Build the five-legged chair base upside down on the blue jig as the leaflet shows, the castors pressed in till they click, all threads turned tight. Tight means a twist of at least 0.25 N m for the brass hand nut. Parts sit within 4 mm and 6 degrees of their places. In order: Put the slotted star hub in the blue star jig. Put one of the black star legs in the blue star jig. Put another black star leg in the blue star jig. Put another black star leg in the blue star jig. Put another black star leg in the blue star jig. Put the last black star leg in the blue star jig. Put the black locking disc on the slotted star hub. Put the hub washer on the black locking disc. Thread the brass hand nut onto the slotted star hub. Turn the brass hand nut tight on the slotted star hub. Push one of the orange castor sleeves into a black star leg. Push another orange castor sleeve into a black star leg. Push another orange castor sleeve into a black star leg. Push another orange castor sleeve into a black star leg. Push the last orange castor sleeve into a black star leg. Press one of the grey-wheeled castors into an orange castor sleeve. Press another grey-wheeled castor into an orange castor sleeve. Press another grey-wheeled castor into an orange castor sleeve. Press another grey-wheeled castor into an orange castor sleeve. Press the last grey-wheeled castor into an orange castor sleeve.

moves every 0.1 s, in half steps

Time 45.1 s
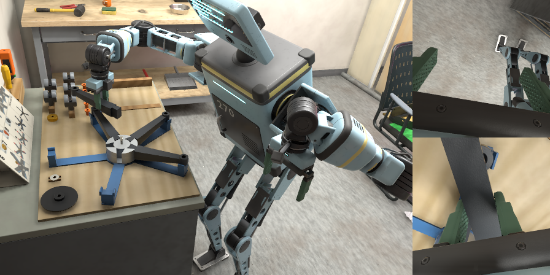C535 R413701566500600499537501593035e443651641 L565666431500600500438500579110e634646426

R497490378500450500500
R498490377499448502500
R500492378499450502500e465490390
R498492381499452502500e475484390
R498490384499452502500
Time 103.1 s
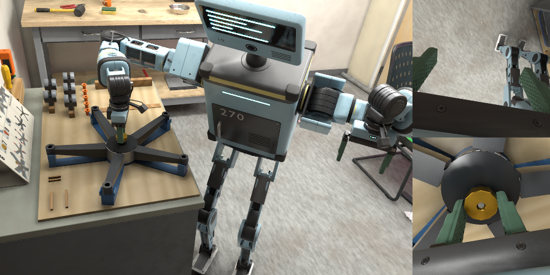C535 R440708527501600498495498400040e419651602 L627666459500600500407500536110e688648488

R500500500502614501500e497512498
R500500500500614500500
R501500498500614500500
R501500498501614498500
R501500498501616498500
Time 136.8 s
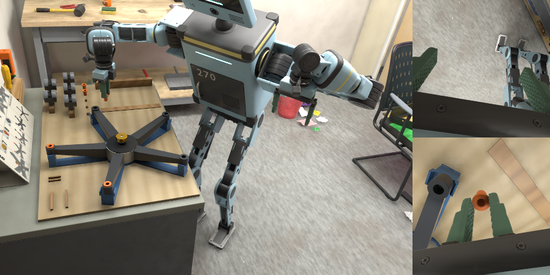C535 R414702588500600500520500598022e397663664 L586666518500600500415500552110e652647537

R589488416e499516387
R589488416e504494386
R589488416e512474386
R587488414499500502500e522474386
R587488414e529468389
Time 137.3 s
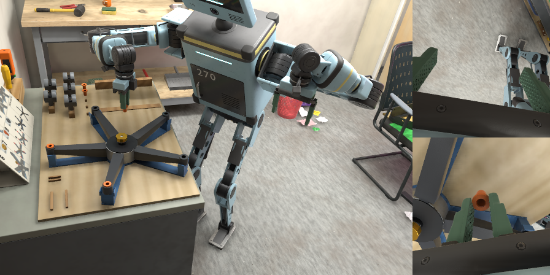C535 R439698565499600499520501598022e399661633 L586666518500600500415500552110e652647537

R587490417e539472393
R587488417e547482394
R589488416
R589488416
R589486416
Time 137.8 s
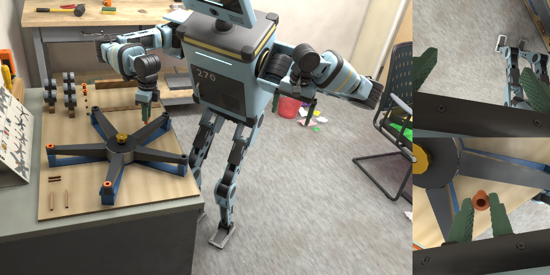C535 R463695542500600500521500598022e414656603 L586666518500600500415500552110e651647536

R589490416
R587488414
R587488414
R586488416
R583490419497500500500
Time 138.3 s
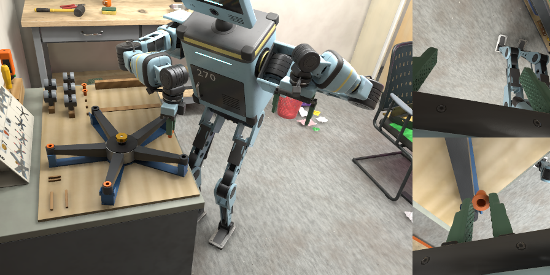C535 R487692518500600500521500598022e440652581 L586666518500600500415500552110e651647536

R571496430
R555506446
R532520464
R515532482
R503524492
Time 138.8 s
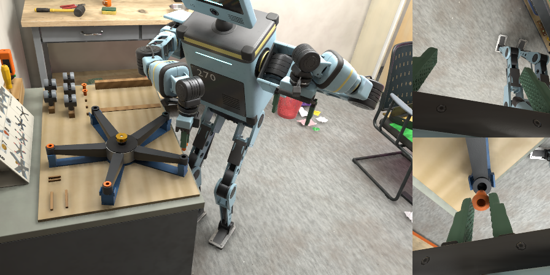C535 R498696508499600499521501598022e459651574 L586666518500600500415500552110e652647536

hold
hold
hold
R500514503
R500526503501500498500
R502528501
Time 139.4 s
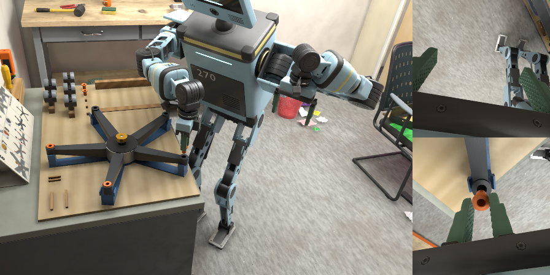C535 R498699508500600499521501598022e459653574 L586666518500600500415500552110e652647536

R500524500
R502522501
R500518500
R500510500
hold
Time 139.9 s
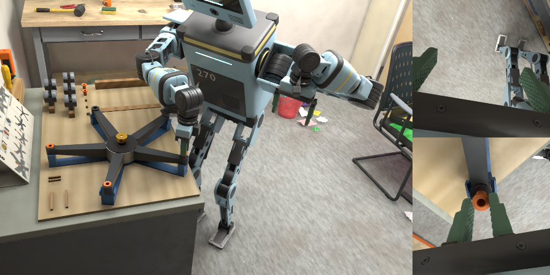C535 R498704508500600499521501598022e458656574 L586666518500600500415500552110e652647536

hold
R500518500500498500514
R500532500
R500524500
R498508499
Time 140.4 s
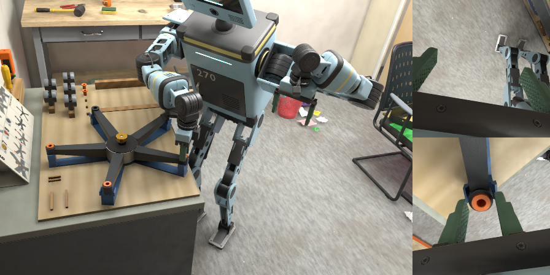C535 R498709508500600499520501598036e458658574 L586666518500600500415500552110e652647536

hold
R500500500
hold
hold
R499470502
R497442505
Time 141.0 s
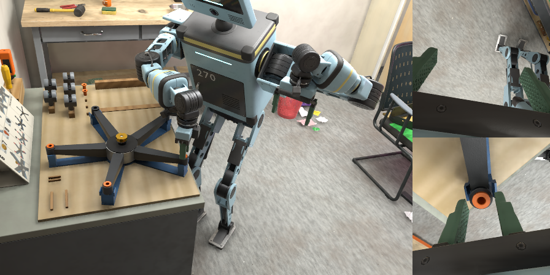C535 R498705508500600499520501598036e458657574 L586666518500600500415500552110e652647536

R479434519
R460446540501498498500
R436470563501496498500
R418494582500496500500
R411508592500496500500
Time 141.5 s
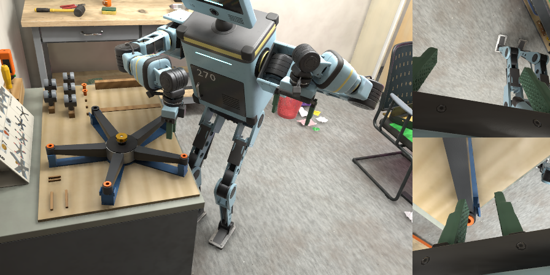C535 R483696524500600498517502598036e438653582 L586666518499600500415500552110e652647536

R410510593503494500500
R412510594503494500500
R410510593503494500500
R410512593503494500500
R410512593503494500500
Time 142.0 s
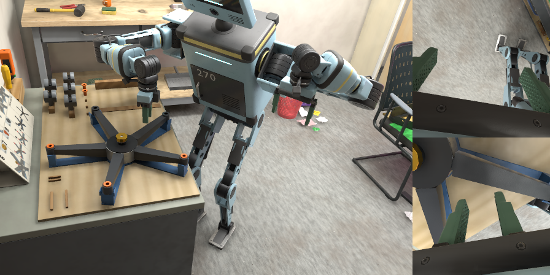C535 R458698549501600499512501599036e412658606 L586666518499600500415500552110e652647536

R409510595501494498500
R409510595501494498500
R410510593503494500500
R410510593503494500500e466496625
R410510593502494501500e476492628
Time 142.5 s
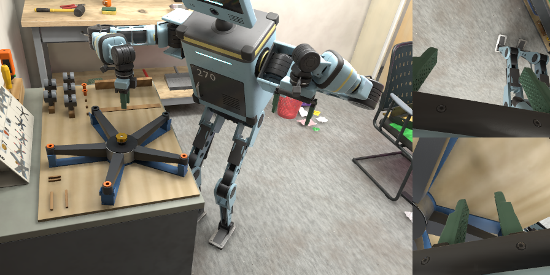C535 R433701575501600499506501600036e398659639 L586666518499600500415500552110e652647537

R411510592502496501500e487492630
R411510592503496500500
R410508593501494498500
R410510593500494500500
R411510592500494500500
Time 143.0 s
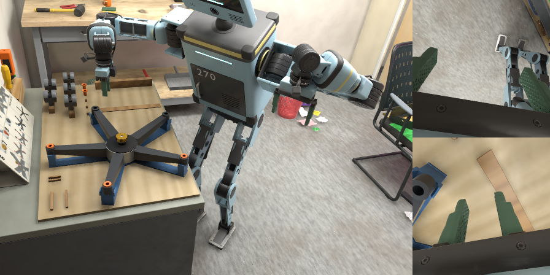C535 R408703600501600499501501600036e398657674 L586666518500600500415500552110e652647537

R411508592502494501500
R410508593502494501500
R410510593500494500500
R414510591500496500500
R426512578500496500500
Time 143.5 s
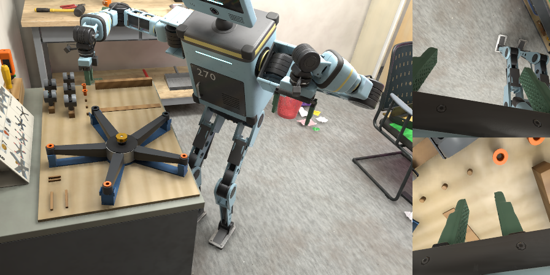C535 R384706626501600499496501600036e408652698 L586666518499600500415500552110e652647537

R440518561502496501500e517498531
R462530540502498501500
R481536521
R494524508
R499508502
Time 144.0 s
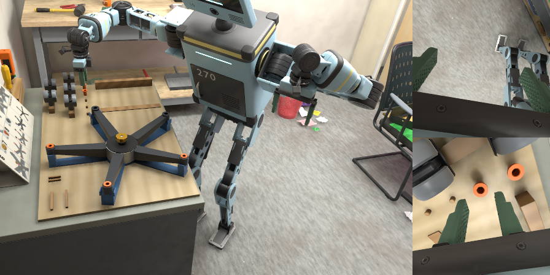C535 R377713633501600500495500600036e411652702 L586666518500600500415500552110e652647537

hold
hold
R500522500
R500542500499498502500
R500546500
R500540500499500502500
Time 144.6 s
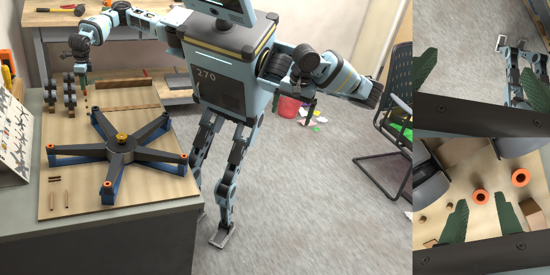C535 R377720633500600499494501600036e410652702 L586666518500600500415500552110e652647537

R500524500
hold
hold
R500498500500500500464
hold
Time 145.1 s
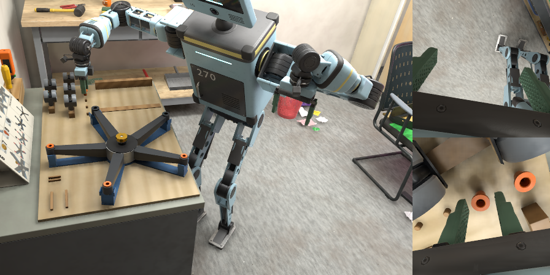C535 R377723633500600499494501600031e410652701 L586666518500600500415500552110e652647537

R500500497
hold
R500500500
hold
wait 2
R500476500
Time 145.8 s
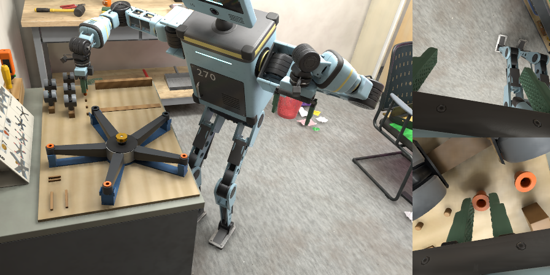C535 R377723633500600499494501600022e410652701 L586666518500600500415500552110e652647537

R501448498
R506426485
R515422469
R528436439
R538454414500500500500
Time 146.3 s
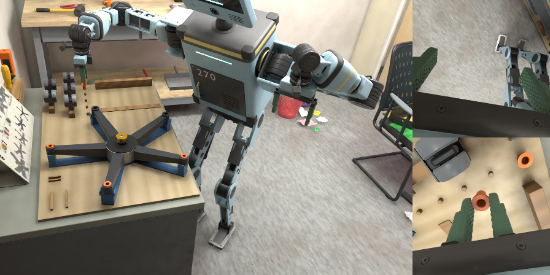C535 R381705626500600499494501600022e408652698 L586666518500600500415500552110e652647537

R544466399
R548470397
R549472395e465508404
R549470392
R548472397
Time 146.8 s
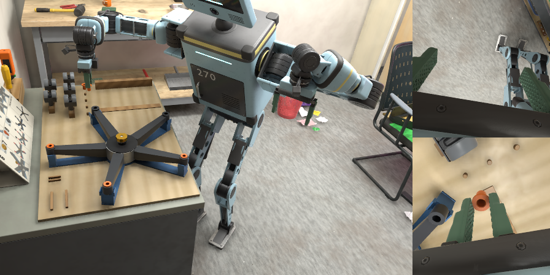C535 R394696597500600499494501600022e398655673 L586666518500600500415500552110e652647537

R547476401
R540482415
R532494434
R520516458
R509530480
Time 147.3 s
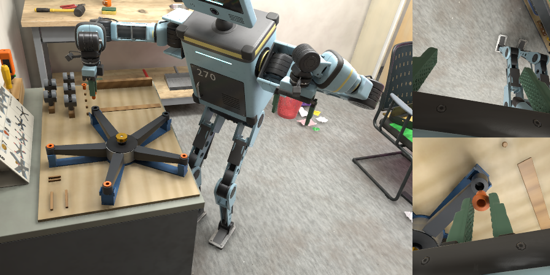C535 R403694577500600499494501600022e396657652 L586666518500600500415500552110e652647537

R503522492
hold
hold
hold
R500514503
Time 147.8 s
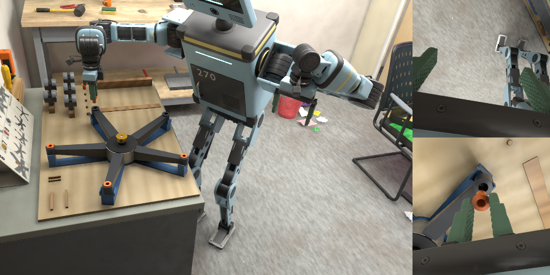C535 R404697576500600499494501600022e396658651 L586666518500600500415500552110e652647537

R501524506
R502528504
R500524503
R500520500
R500516500
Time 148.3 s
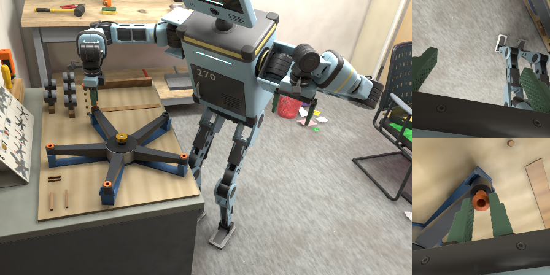C535 R404704577500600499494501600022e396660653 L586666518500600500415500552110e652647537

R500510500
hold
hold
hold
R500518500500500500514
R500532500
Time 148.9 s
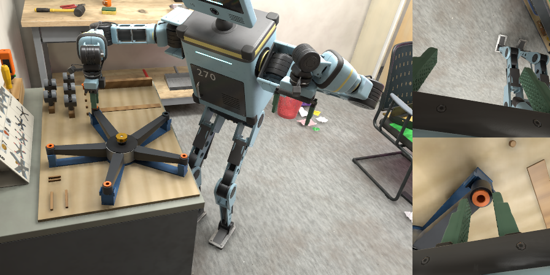C535 R404707577500600499494501600036e396661653 L586666518500600500415500552110e652647537

R502524501
R500508500
hold
hold
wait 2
R500474500e498484499
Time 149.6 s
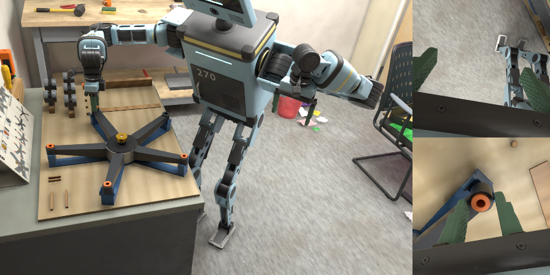C535 R404709577500600499494501600036e396662653 L586666518500600500415500552110e652647537

R498450503
R492438519
R482444539
R470470567
R461498587
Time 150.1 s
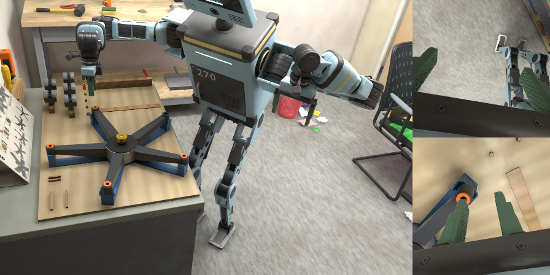C535 R399696588500600499494501600036e396657661 L586666518499600500415500552110e652647537

R456514601
R453518606
R453518606
R453516606
R451518608501500498500
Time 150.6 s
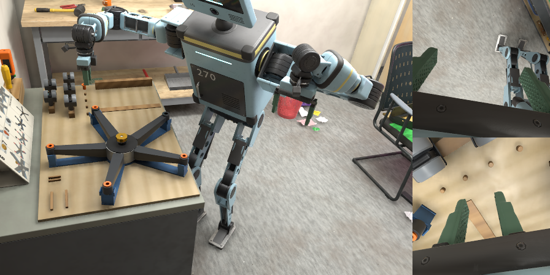C535 R386701617500600499494501600036e403654689 L586666518499600500415500552110e652647537

R453518606
R454518604
R456518601e542488561
R464522587
R472526568
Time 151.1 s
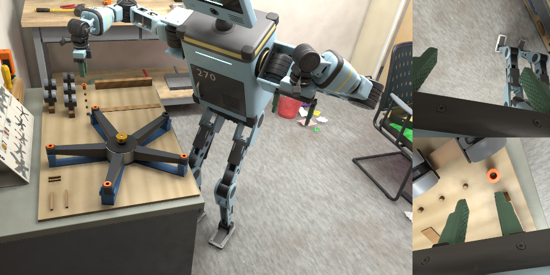C535 R375707643500600499494501600036e415650708 L586666518499600500415500552110e652647537

R481532541
R492536519
R495524507
hold
R500500500
hold
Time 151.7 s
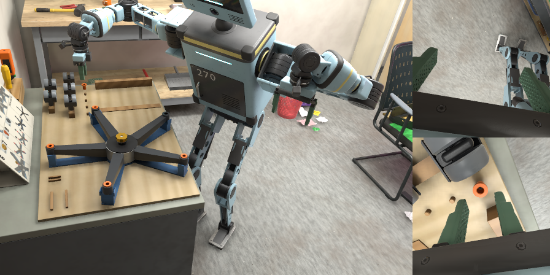C535 R373713647500600499494501600036e417649710 L586666518500600500415500552110e652647537

R501504498
R501522498
R500540500
R500546500
R501540498
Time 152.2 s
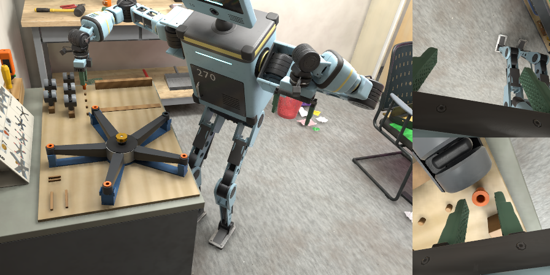C535 R373721647500600499494501600036e416649709 L586666518500600500415500552110e652647537

R500522500
R500506500
hold
R500500500499500502464
hold
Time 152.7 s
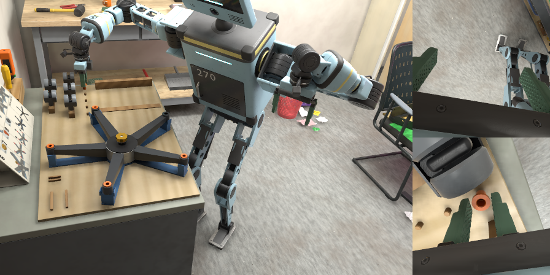C535 R373723647499600498494502600023e416649709 L586666518500600500415500552110e652647537

hold
hold
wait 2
R500472500
R502444497e505500506
R515428486e504506505
